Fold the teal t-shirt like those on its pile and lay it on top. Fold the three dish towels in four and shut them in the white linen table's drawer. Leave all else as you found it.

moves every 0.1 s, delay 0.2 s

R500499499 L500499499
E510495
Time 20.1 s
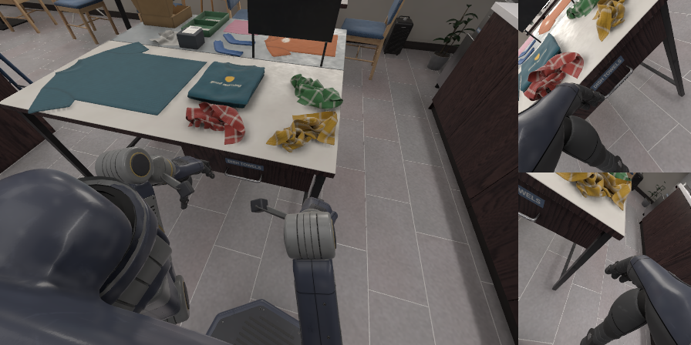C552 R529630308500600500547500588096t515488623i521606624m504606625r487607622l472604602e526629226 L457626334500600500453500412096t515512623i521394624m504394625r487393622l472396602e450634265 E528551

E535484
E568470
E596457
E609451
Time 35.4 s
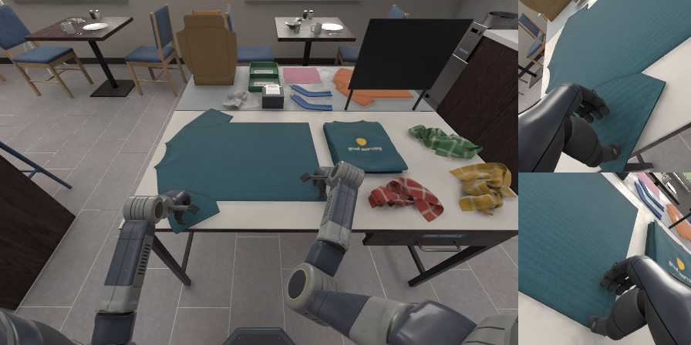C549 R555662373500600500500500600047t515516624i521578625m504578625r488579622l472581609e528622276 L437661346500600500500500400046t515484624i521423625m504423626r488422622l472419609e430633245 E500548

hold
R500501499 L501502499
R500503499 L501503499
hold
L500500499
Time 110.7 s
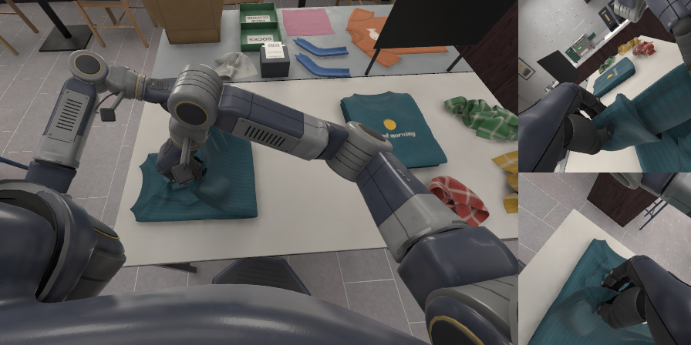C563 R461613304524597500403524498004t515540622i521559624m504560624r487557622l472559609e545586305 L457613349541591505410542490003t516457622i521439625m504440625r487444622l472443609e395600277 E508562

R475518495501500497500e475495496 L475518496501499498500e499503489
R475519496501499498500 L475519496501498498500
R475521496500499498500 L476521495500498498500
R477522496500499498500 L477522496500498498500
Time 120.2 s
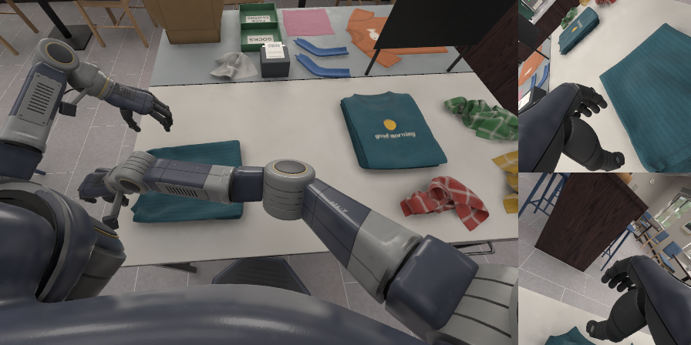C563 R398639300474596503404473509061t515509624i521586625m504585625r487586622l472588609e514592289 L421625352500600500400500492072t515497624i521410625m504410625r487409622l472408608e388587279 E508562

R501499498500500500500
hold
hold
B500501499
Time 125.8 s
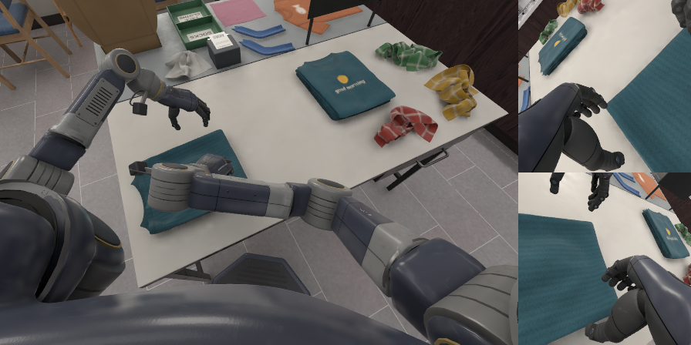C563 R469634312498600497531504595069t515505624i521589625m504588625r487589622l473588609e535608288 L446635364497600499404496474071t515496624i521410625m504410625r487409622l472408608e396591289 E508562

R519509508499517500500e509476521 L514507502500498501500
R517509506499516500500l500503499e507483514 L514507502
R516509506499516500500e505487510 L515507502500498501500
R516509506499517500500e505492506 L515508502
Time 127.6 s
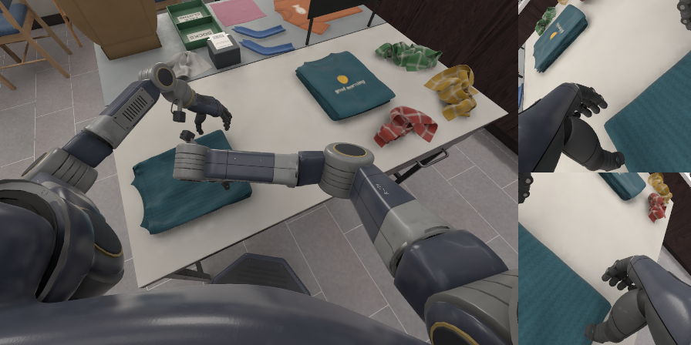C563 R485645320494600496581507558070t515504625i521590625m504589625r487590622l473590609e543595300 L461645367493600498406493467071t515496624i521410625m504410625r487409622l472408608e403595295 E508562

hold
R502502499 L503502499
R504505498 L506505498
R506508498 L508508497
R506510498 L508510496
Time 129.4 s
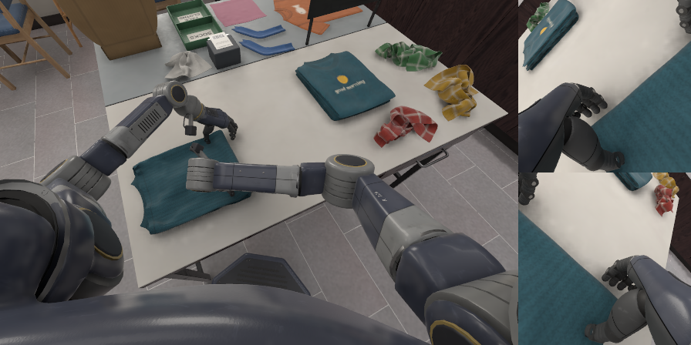C563 R488657319494600496581507558070t515504625i521590625m504589625r487590622l473590609e545600297 L465657366493600498406493467071t515496624i521410625m504410625r487409622l472408608e407600294 E508562

R500504499 L501504499
hold
R501501499
hold
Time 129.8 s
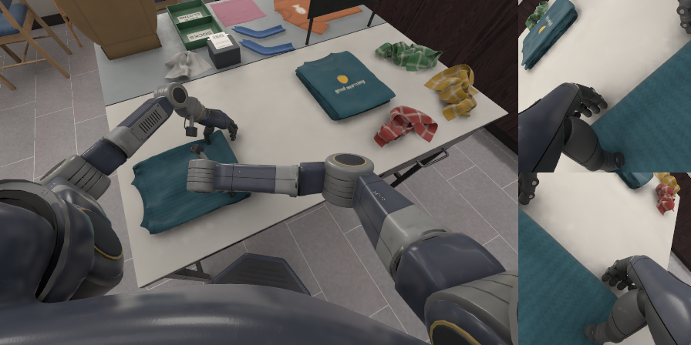C563 R488659319494600496581507558070t515504624i521590625m504589625r487590622l473590609e545600298 L465658366493600498406493467071t515497624i521410625m504410625r487409622l472408608e407600294 E508562

L500501499
Rr500498500l499499500 Lt500498500r500503500l500503501
R499501498t501506500i500497500m500498500r500495500l499496500 L499501498t501493500i500503500m500502500r500506500l500506501
Rt500503500m500497500r500497500l499498500 L498501498t500496500m500503500r500502500l500503501
R498501497t501504500i500498500m500499500r500496500l500499499 L498501498t500495500i500502500m500501500r500504500l500502500
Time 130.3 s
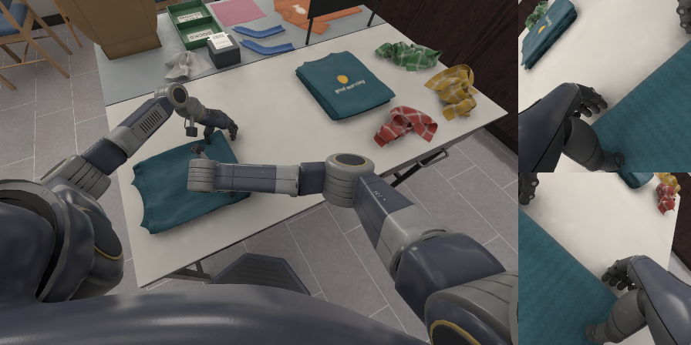C563 R488659320494600496581507558071t515504624i521590625m504589625r487589622l473590609e545600298 L465659367493600498406493467071t515497624i521410625m504410625r487410622l472409609e407600294 E508562

R498501497t501510500i500495500m500497500r500496500l500500499 L498501498t501489500i500505500m500503500r500504500l500501499
R499502497t501501500i500499500m500499500l499501498 L498502498t500498500i500501500m500501500l500501499
R499502498t501507500i500496500m500497500r500496500l499500498 L498502498t501492500i500504500m500503500r500504500l499500498
R499502498t500503500i500497500m500497500r500499500l499505498 L498502498t500497500i500503500m500503500r500502500l499494498
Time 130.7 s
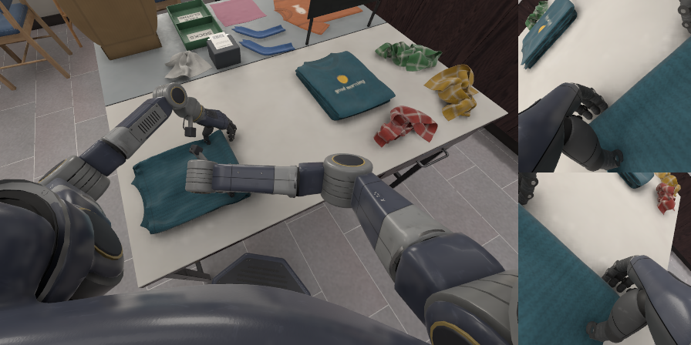C563 R487659319494600496581507558065t515508624i521587625m504587625r487585622l473583611e544600298 L464658366493600498406493467065t515493624i521413625m504413625r487414622l473416611e407600294 E508562

R498502498t500504500i500498500m500499500r500498500l500499499 L498502498t500495500i500505500m500505500r500503500l499496498
R498502498t501510500i500495500m500497500r500497500l500497500 L498502498i500504500m500505500l500502499
R499502497t501505500i500495500m500495500r500496500l500495500 L498502498t500495501i500505500m500505500r500504500l500504500
R499502497i500495500l500497500 L498502497m500505500l500505500
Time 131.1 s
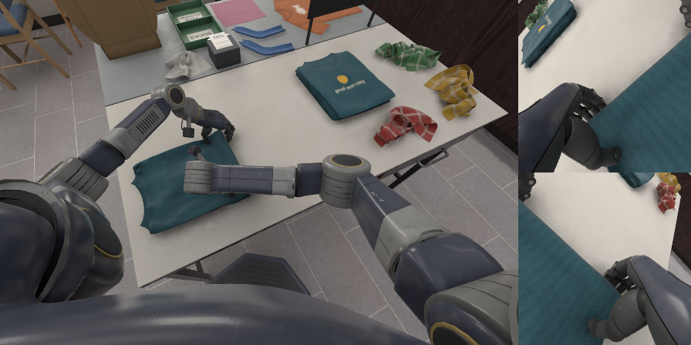C563 R486659318494600496581508558056t514512624i521582625m504584625r487581622l472585609e543600297 L463658366493600498406493467056t515488624i521418625m504417625r487419622l472414609e406600293 E508562

R499502498t501504500i500495500m500495500r500496500l500496500 L497502497t501493500i500504500m500501500r500505500l500506500
R499502498m500495500 L497503498t501485498i500507499m500503499r500505500l500506500
R498503497m500499500r500495500l500495500 L498503498t502479496i500511498m500505499r500505500l500505500
R498503497t501511499i500494499m500497499r500496500l500496500 L498503498t502480496i500510498m500506499r500504500l500504500
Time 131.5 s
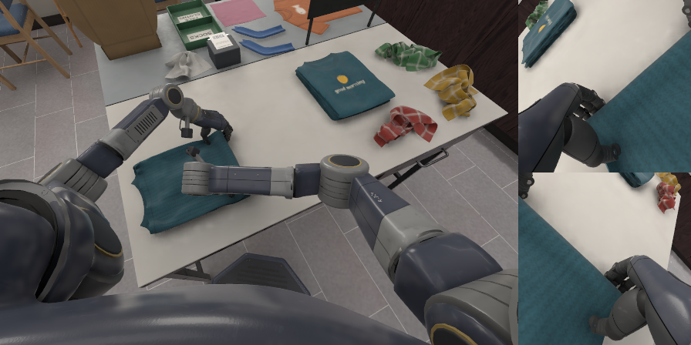C563 R485658318494600496581508558046t514517624i521577626m504579625r487577622l473579609e542600297 L462658366493600498406493467046t514484624i521423626m504422625r487423622l472421609e405600292 E508562

R499503497t502518497i500490498m500495499r500496500l500496500 L499503498t502484496i500508498m500506499r500504500l500505500
R499503498t502519496i500489498m500494499r500497500l500497500 L499503498t501489497i500507499m500506499r500505500l500505500
R499503498t502517496i500491498m500495499r500496500l500496500 L499502498t501491498i499506499m500505499r500505500l500505500
R499503497t501513497i500492499m500495499r500496500l500496500 L498502498i499506500m500504500
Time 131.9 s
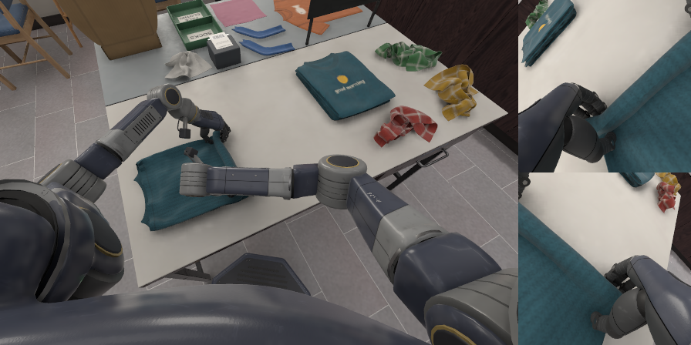C563 R484658317493600496581508558034t514524623i521571625m504574625r487572622l472574609e541600297 L460659365493600498406493467021t516467621i521433624m504428624r487429622l472427609e405600292 E508562

Rt501509498m500495500r500496500l500496500 L498502498t500492498i500506499m500504500r500503500l500503500
R500502497t501508498i499494499m500496500r500496500l500496500 L497502497i500506499m500505500r500503500l500503500
R499502497t501508498i499493499m500496500r500496500l500496500 Lt500492498i500507498r500503500l500503500
R499503497t501509497i499492498m500496499r500496500l500496500 L498503498m500504499r500503499l500503500
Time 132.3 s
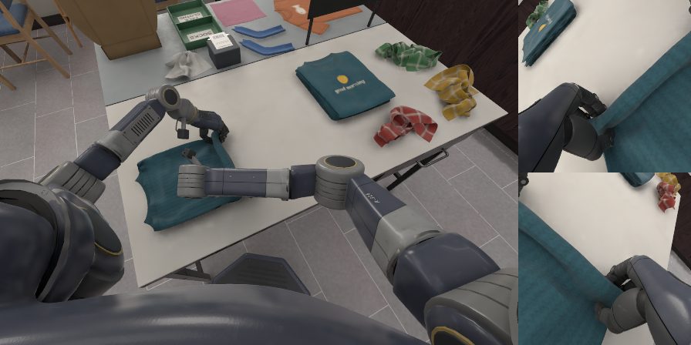C563 R483659316494600496581507558015t516536621i521564624m504568624r487567622l472569609e540600297 L460659365493600498406493467013t516462621i521436624m504432624r487434622l472432609e405601291 E508562

R499503497t501509498 L497503498i500507498m500504499
Ri500491498m500497500r500497500l500498500 Lt501492498i500508498m500504499r500502500l500502500
Rm500497500 Lm500504499r500502500
Rt501509497i500490497m500496499r500497499l500498500 Ll500502500
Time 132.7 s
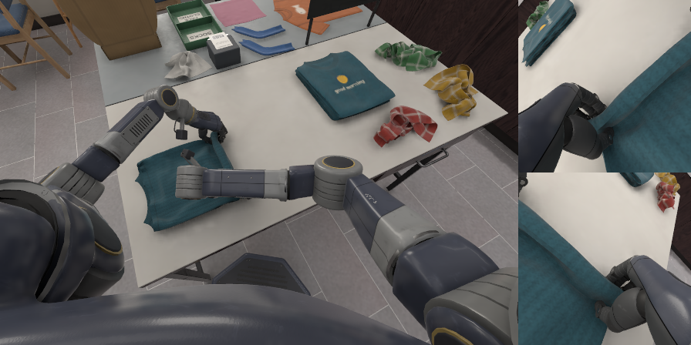C563 R482659316494600497581507558011t516538621i520563624m504565624r487563622l472564609e539600297 L459659364494600498406493467010t516461621i521437624m504434624r487438621l472436609e404601290 E508562

Rt501510497m500496499l500498500 Li499508498m500504499r500502500
Ri500490497 Lt501492497i499509498
Lm500504499
Ri499489497m500496499r500498500l500499500 Lm500504499
Lm501505499r500501500l501501500
Rt501511496 Li500509498
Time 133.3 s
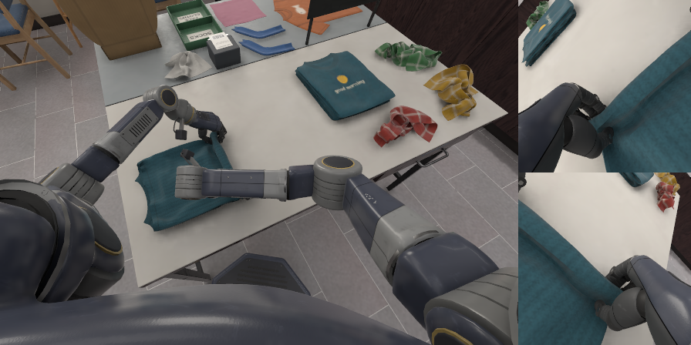C563 R482658316494600497581507558009t516539622i521563625m504563624r487560622l472561609e539600297 L458659364494600498406493467008t515460621i521438624m504436624r487440622l472438609e404601290 E508562

Rr500498500l501499500 Lt502491498r500502500
Lt502491497l500501500
Lt501490497i499510497m500505499l500502500
L499503499r500502499
hold
Lt502489496m500506498
R500502498m501496499 L499502499
R500498498 L498498499
R498492497500500499500r501498499 L497491498500499500500
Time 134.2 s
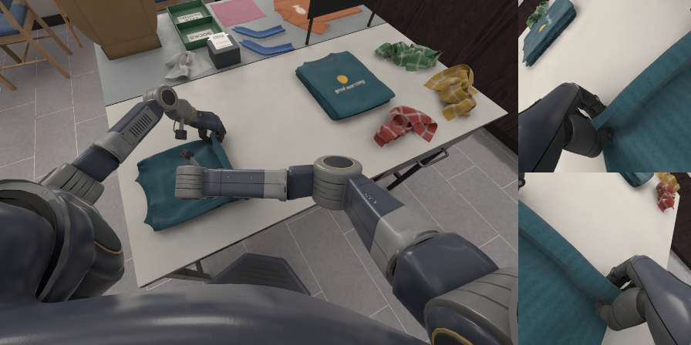C563 R482658316494600497581507558009t516539622i521563625m504563625r487559622l473560609e539600297 L458658364494600498406493467006t515460621i521439625m504438625r487442622l473441609e404601290 E508562

R497483496i500489497 L496483498500499499500t501489496i499511497r500502500l500501500
R496476496501500499500t501512496l500499500e493489506 L496476497501500498500e492491499
R495473496501500498500i500490497m500497499e491483508 L496473496
R495473496501500498500m500496499r500498500e490473513 L496473496500500499500t501488496l500501500
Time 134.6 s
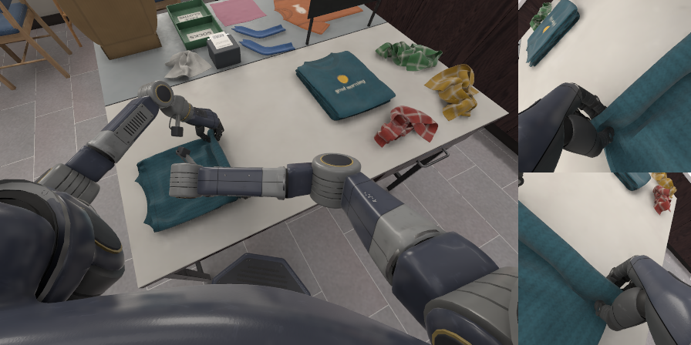C563 R481654315495600497581506558007t516539622i521561625m505562625r488559622l473560609e538599296 L457655363494600498406494467006t516460622i521440625m504439625r487443621l473441609e403600289 E508562

R495474496501500499500i499489497l500499500e490466516 L496473497500500498500m500505498
R495474497t501513496e490464515 L495473497i500511496r501501500
R495474496500500499500r500498500e490465512 L494474496
R495474496t501514495i500488496m500496498r500498500l500499500e489465509 L495474496501500499500t501487495
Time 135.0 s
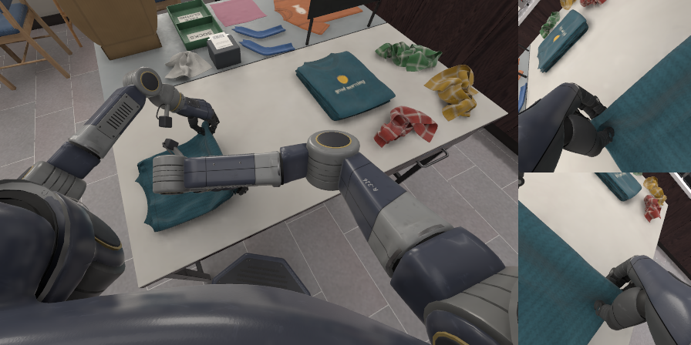C563 R478642314497600499581503558007t516539622i521561625m504561625r488558622l473559609e534588302 L455642362497600499406497467005t515460622i520440625m504439625r487444622l473443609e399596288 E508562

R494474495501500499500m500495498r500497499l500498500e489467506 L494474496r500501500
R494474495e488470503 L494474495500500499500
R494474495500500499500e490468502 L494474495m500506498
R494475496r500498500e488471500 L493475496500500499500
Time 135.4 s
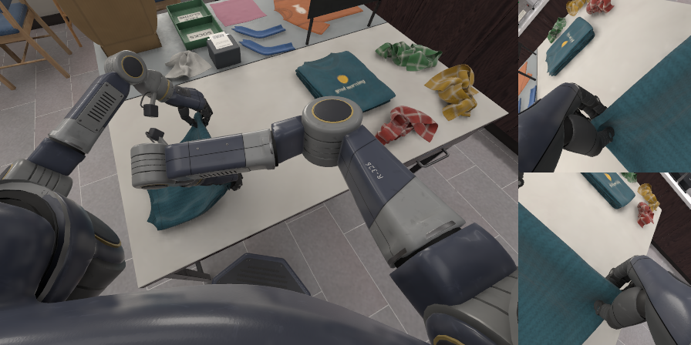C563 R476632312498600499581502558007t517539623i521561626m504561625r487557622l473557609e530572306 L453632361498600500406498467005t516460622i521440625m504439625r488444622l473443609e395592287 E508562

R495480496500500499500e491477499 L494480496l500501500
R496486497e492485498 L496485497r500501500
R498492498e497493499 L499492498
Re500496500
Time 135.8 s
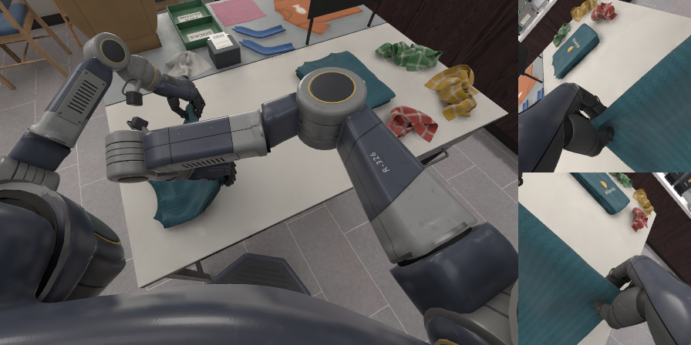C563 R473621311500600500581500558007t517539623i522561626m504560625r487556622l473556609e526560306 L449621359500600500406500467005t516460622i521440625m504439625r488445622l473443609e393588287 E508562

hold
hold
hold
R501500498501500500500
Rt500515495
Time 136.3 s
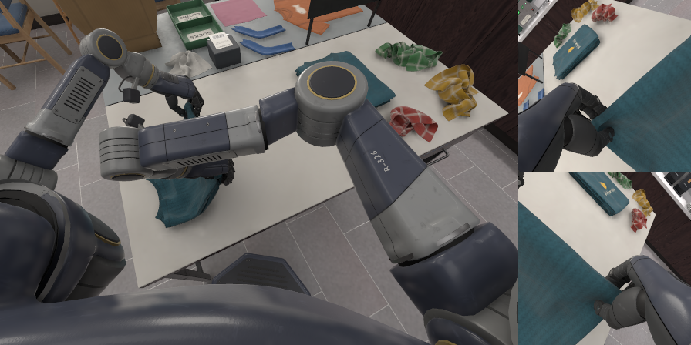C563 R472619311500600499581500558007t517539623i522561626m504560625r487556622l473556609e525558306 L449620359500600500406500467005t516460622i521440625m504439625r488445622l473444609e392587287 E508562

hold
Rt500515494
Ri499487496m500495499
hold
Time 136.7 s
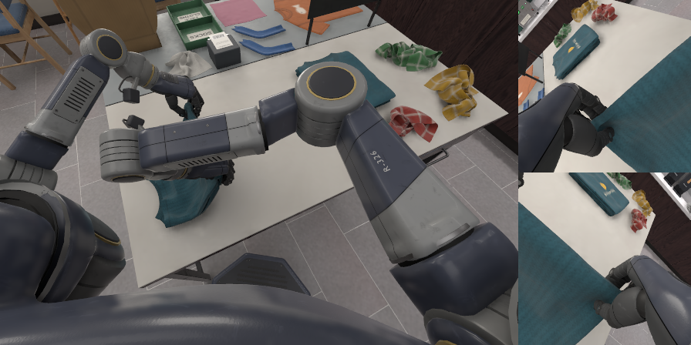C563 R472620311500600500581500558006t517539623i522561626m504560625r487556622l473556609e525558306 L449620359500600500406500467005t516460622i521440625m504439625r488445622l473444609e392587287 E508562

Rm500495498
Rt500516494i499486496m500495498r500498499l500499500
hold
Ri499486495m500495498r500497499
Rm500494498l500499500
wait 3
R501499499
R501497499 L501496499
R501491499e500493500 L501491499e501493500
R501485499e500485500 L501485499e501486500
R501480498e500480500 L501480498e501481500
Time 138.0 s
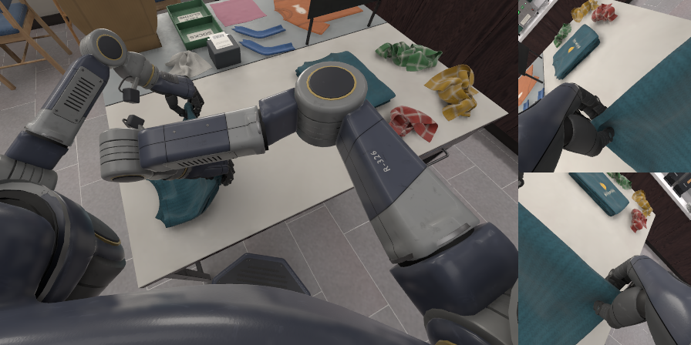C563 R472619311500600500581500558006t517538623i522560626m504559625r487554622l472555609e525558306 L449619359500600500406500467005t516460622i521440625m504439625r488445622l473444609e392587287 E508562

R501476498e500478500 L501475498e500478501
R501473498e500477500 L501472499e500477502
R501476499e500479500 L501476499e500478501
R501479499e500479500 L501479499e500479500
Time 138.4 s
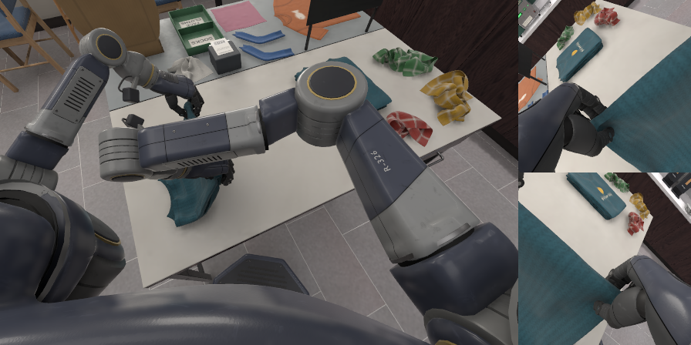C563 R472619311500600500581500558006t517538623i522560626m504559625r487554622l472555609e525558306 L449619359500600500406500467005t516460622i521440625m504439625r488445622l473444609e392587287 E508562

R502479499e500479500 L500479499e500480500
R501479498e500480500 L501479499e500481500
R501480498t501518493e500482500 L501480498e500481500
R501480499e500481500 L501480498e501481500
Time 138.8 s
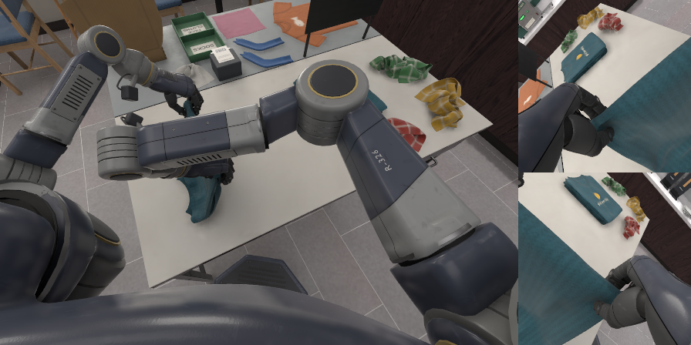C563 R472618311500600500581500558006t517538623i522560626m504559625r487554622l472555609e525557306 L449618359500600500406500467005t516460622i521440625m504439625r488445622l473444609e392587287 E508562

R501479499e500479500 L501479499e501480500
R501478499e500479500 L501478499e500478501
R501479498e500480500 L501479499e500479501
R501480498e500480500 L501479499e500480500
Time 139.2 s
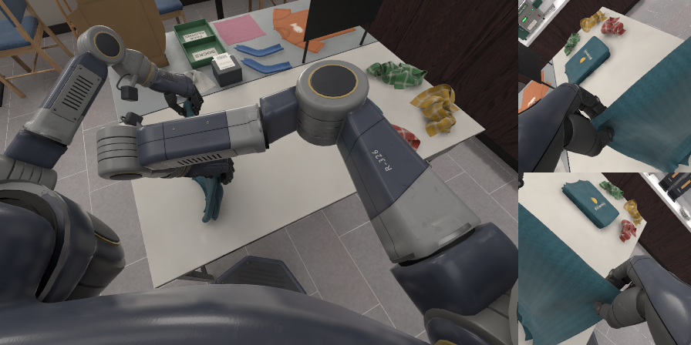C563 R472618311500600500581500558006t517538623i522560626m504559625r487554622l472555609e525557306 L449618359500600500406500467005t516460622i521440625m504439625r488445622l473444609e393587287 E508562

R501480498e500480500 L501479499e501481500
R501482498e500481500 L501482498e501481500
R501487499e499484500 L501487498e501484499
hold
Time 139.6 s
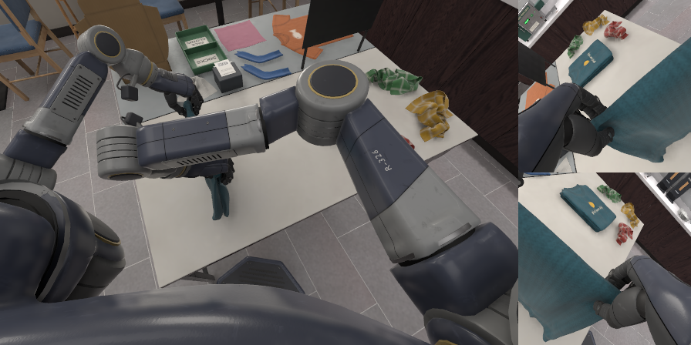C563 R472618311500600500581500558006t517538623i522560626m504559625r487554622l472555609e525556306 L449618359500600500406500467005t516460622i521440625m504439625r488445622l473444609e392586287 E508562

hold
R501499498
hold
hold
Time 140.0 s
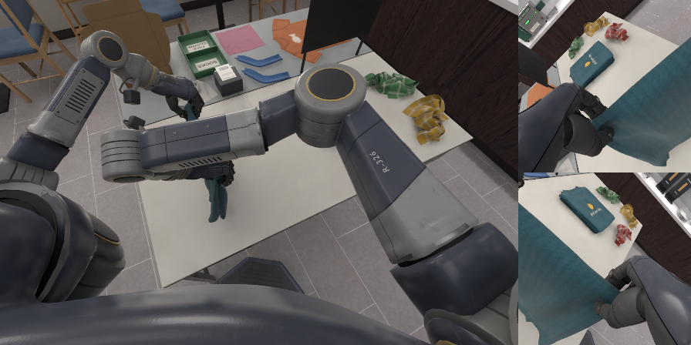C563 R472620311500600500581500558006t517538623i522560626m504559625r487554622l472555609e525558306 L449620359500600500406500467005t516460622i521440625m504439625r488445622l473444609e393588286 E508562

hold
hold
R507496503500498500500e506490503 L502496501501498499500
R513494507501495499500e511481505 L504493503501495499500e501501501
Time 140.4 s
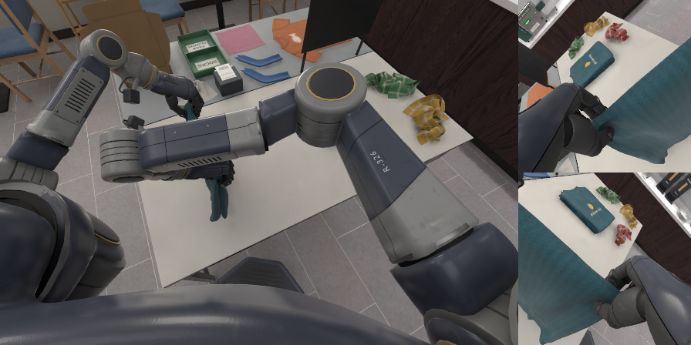C563 R472620311500600500581500558006t517538623i522560626m504559625r487554622l472555609e525558306 L449620359500600500406500467005t516460622i521440625m504439625r488445622l473444609e393588286 E508562

R520492512502493499500e517473505 L507491504501492498500e500499501
R525490515502491498500e522468505 L510490505502491498500
R528489516501489498500e523462502 L510489505502490498500
R528490516502489498500e525463500 L510489504502489497500
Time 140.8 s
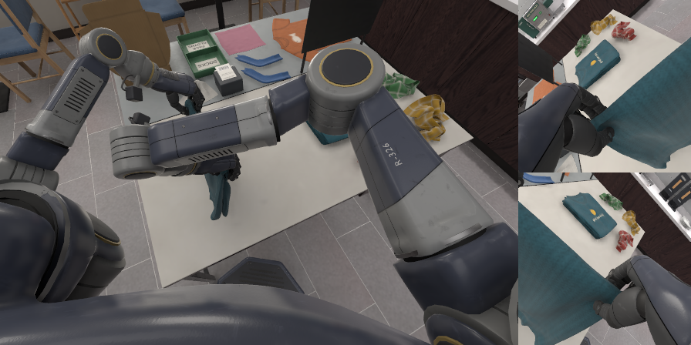C563 R476618313501600501578499562006t517538623i522560626m504559625r487554622l472555609e530551308 L450618361501600500408501462005t516460622i521440625m504439625r488445622l473444609e393588286 E508562

R528491516502490498500e526474500 L511490504502489497500
R527492515502490498500e529484501 L511492504502489498500
R527493515502489498500e530487500 L512493504502489498500t502487495
R528495516502489498500e533493501 L513494503502489498500
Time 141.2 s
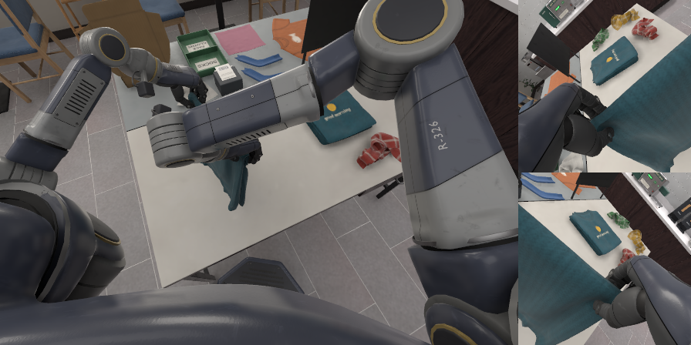C563 R489614322503600505566494575006t518538623i522560626m504559625r487554622l472555609e540536308 L455614364505600504416507446005t515460622i521440625m504439625r488445622l473444609e392588286 E508562

R529495516503489499500 L514495503502489498500
R529496514503489499500 L515495502502490498500
R529496514503490499500 L516495501503490498500
R528496515503490499500 L516495500503489498500
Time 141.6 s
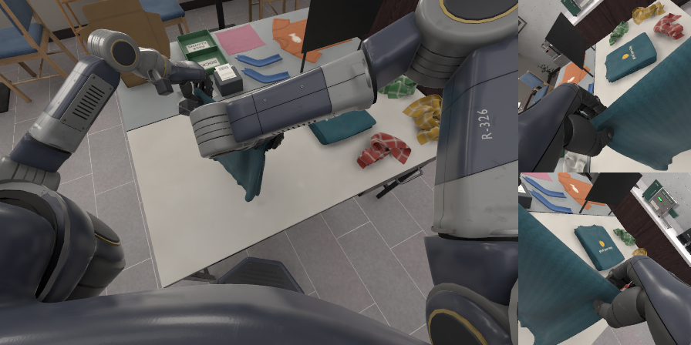C563 R499612329505600508554491584006t518539623i522560626m504559625r487554622l472555609e555532308 L459612366507599507425510434005t515460622i521440625m504439625r488445622l473444609e393588287 E508562

R528496514503489499500e539500492 L516496499503489498500
R528496514503489499500e541504491 L517497498503489499500
R529497515503490500500e538499487 L519497497502489499500
R530497515503490500500e538502485 L520497497502489498500
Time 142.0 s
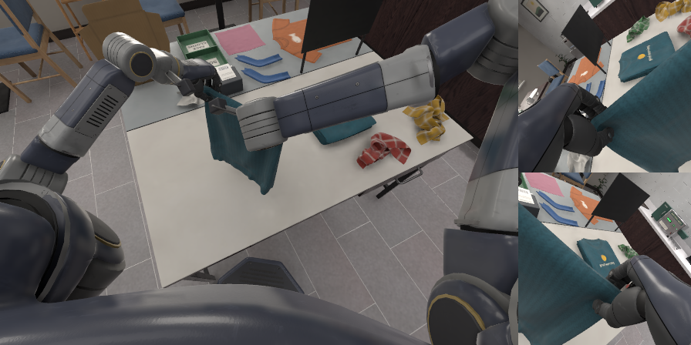C563 R513610337504599513537486592006t519539623i522560626m504559625r487554622l472555609e571530306 L467610367509599513439515423005t515460622i521440625m504439625r488445622l473444609e395590288 E508562

R530497514504489499500e541507483 L521497496503490498500
R529497514504489499500 L521497495503490499500
R529498514503489500500 L522497494503489499500
R529498514503490500500e535505476 L522498494502489498500
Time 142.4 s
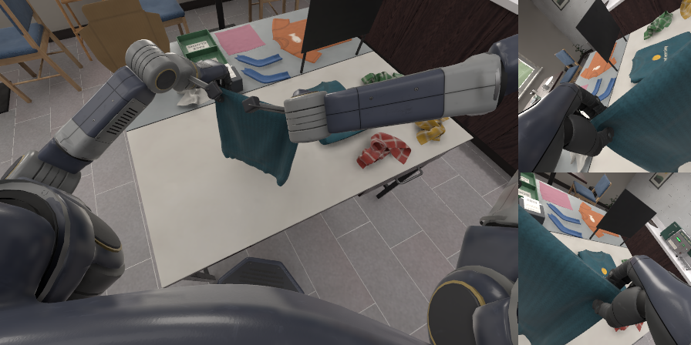C563 R525609345503598519522481596006t519539623i522560626m504559625r487554622l472555609e588531299 L475609367508598518452520414005t515460622i521440625m504439625r488445622l473444609e399592292 E508562

R529498514503490499500e534513476 L523498494502489498500
R528499514503490499500e533515475 L523498494503489499500
R524499511503491500500e524510478 L519499494502492499500
R517499507502494500500e517509484 L514499495502494499500
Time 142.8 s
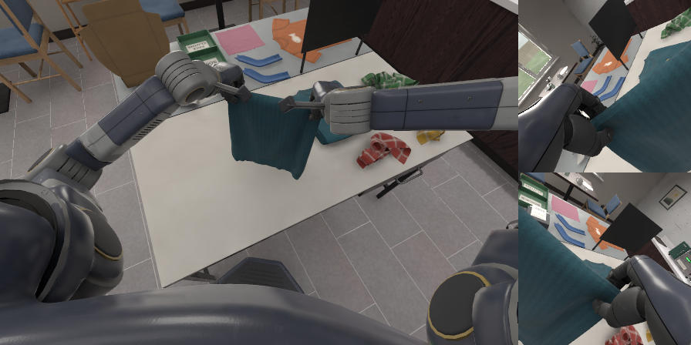C563 R537609352501597523506477597006t519539623i522560626m504558625r487553622l472555609e604533289 L485608365507597523468524408005t515460622i521440625m504439625r488445622l473444609e406595298 E508562

R508499503501497500500e509508492 L506499496
hold
hold
hold
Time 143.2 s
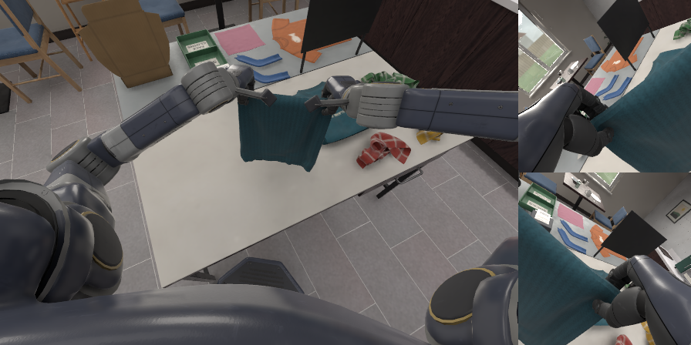C563 R544609356498597525496475597006t519539623i522560626m504558625r487553622l472555609e611537282 L491608363506596526477527406005t515460622i521440625m504439625r488445622l473444609e411596302 E508562

hold
hold
hold
L500499499
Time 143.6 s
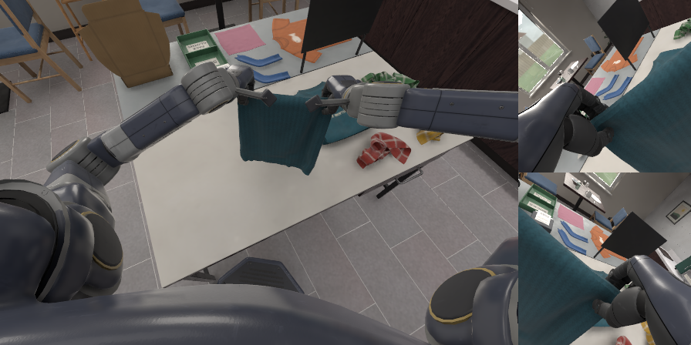C563 R545609356498597526496474597006t519539623i522560626m504558625r487553622l472555609e612537282 L491608363506596526477527406005t515460622i521440625m504439625r488445622l473444609e412596302 E508562

hold
hold
hold
hold
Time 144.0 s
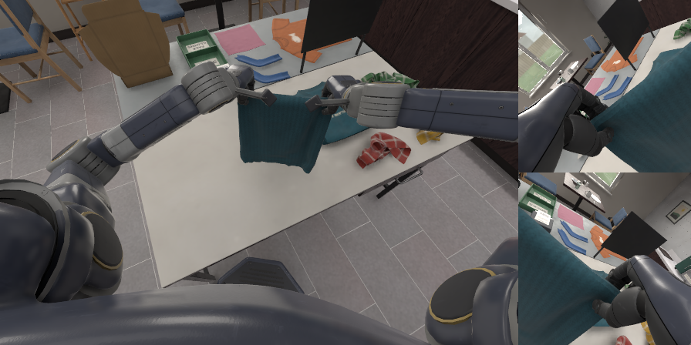C563 R545609356498597526496474597006t519539623i522560626m504558625r487553622l472555609e611537282 L491608363506596526477527406005t515460622i521440625m504439625r488445622l473444609e412596302 E508562

hold
hold
hold
hold
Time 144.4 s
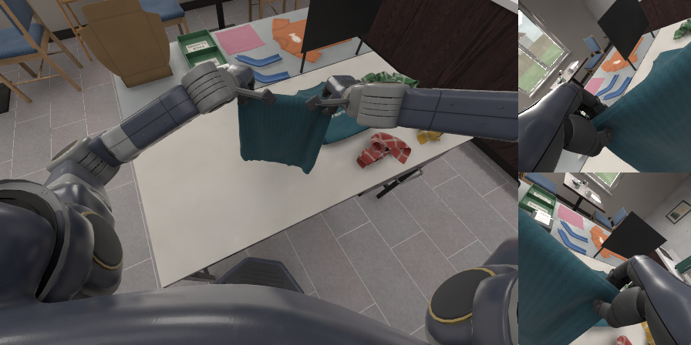C563 R545609356498597526496474597006t519539623i522560626m504558625r487553622l472555609e611537282 L491608363506596526477527407005t515460622i521440625m504439625r488445622l473444609e412596302 E508562

hold
hold
hold
hold
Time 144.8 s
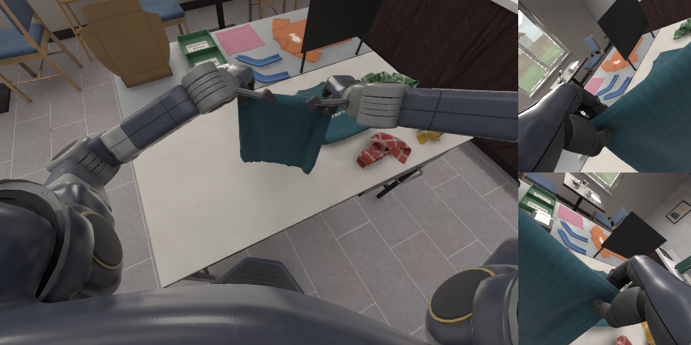C563 R545609356498597526496474597006t519539623i522560626m504558625r487553622l472555609e611537282 L491608363506596526477527407005t515460622i521440625m504439625r488445622l473444609e412596302 E508562

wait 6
Re502506500
Re505516499
Re507522498
Re506518498
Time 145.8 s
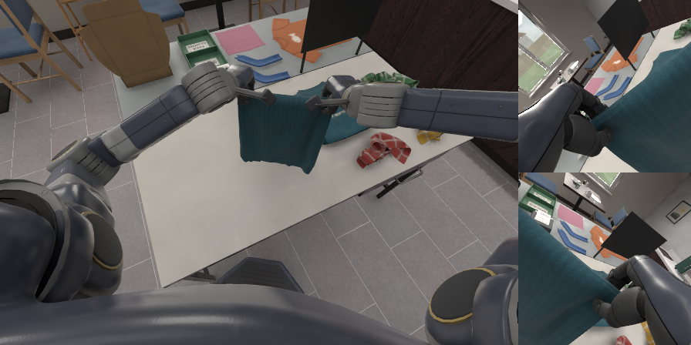C563 R545609356498597526496474597006t519539623i522560626m504558625r487553622l472555609e612538282 L491608363506596526477527407005t515460622i521440625m504439625r488445622l473444609e412596302 E508562

hold
hold
hold
hold
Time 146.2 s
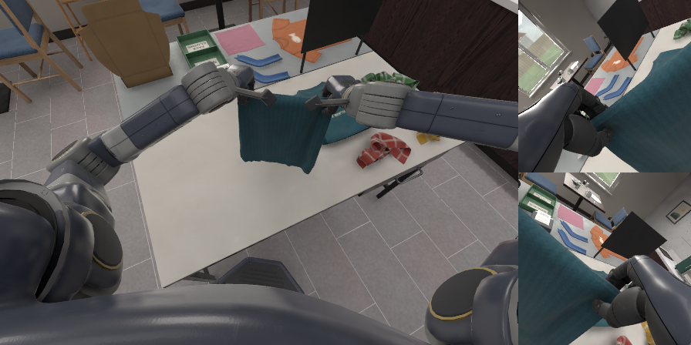C563 R545609356498597526496474597006t519539623i522560626m504558625r487553622l472555609e614545281 L491608363506596526477527407005t515460622i521440625m504439625r488445622l473444609e412596302 E508562

B501497502
B503491505
B505485507
B506479510
B508473513
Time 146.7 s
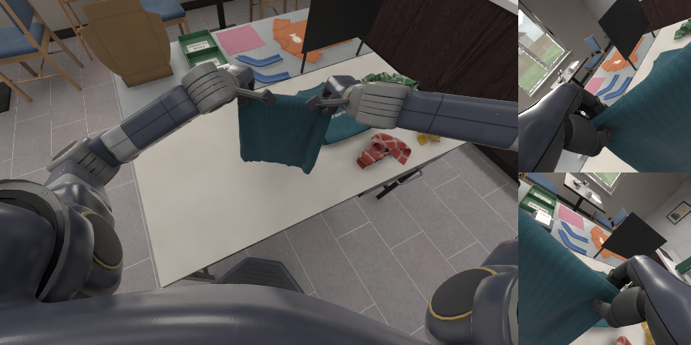C563 R545608356499597526496474597006t519539623i522560626m504558625r487553622l472555609e615545281 L491608364506596526477527407005t515460622i521440625m504439625r488445622l473444609e413596302 E508562

B510468516
B511463518
B513458520
B515454522
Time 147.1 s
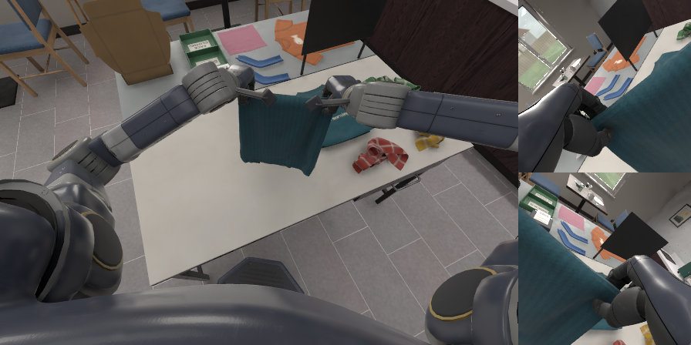C563 R545609356498597526496474597006t519539623i522560626m504558625r487553622l472555609e615545281 L491608364506596526477527407005t515460622i521440625m504439625r488445622l473444609e412596302 E508562

B516451525
B517447527
B518443528
B519440529
